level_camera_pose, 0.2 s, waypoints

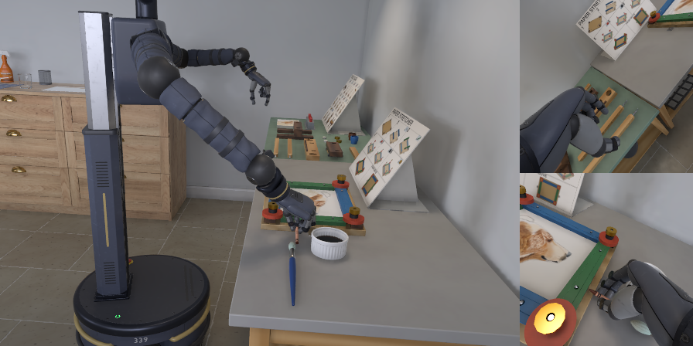R 120 475 1019, 1 94 33, 100 0 -1, 2, tips 15 38 124, 24 55 125, 6 55 125, -10 40 62, -21 39 56. L 13 277 1886, 1 100 0, -92 0 39, 28, tips 15 -17 125, 15 -77 126, 6 -43 74, -10 -40 66, -21 -39 60. Base. Camera 501, 1 31 95, 100 -4 0
R530619505501594533600500499002t500500500i500500500m500500500r500500500l500500500 L503569721501600500408500539028t500500500i500500500m500500500r500500500l500500500 B500500500

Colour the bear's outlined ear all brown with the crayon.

R531612506501595530600499499000t502520492i498490496m499490495r500500497l500501498 L503569722i501500500
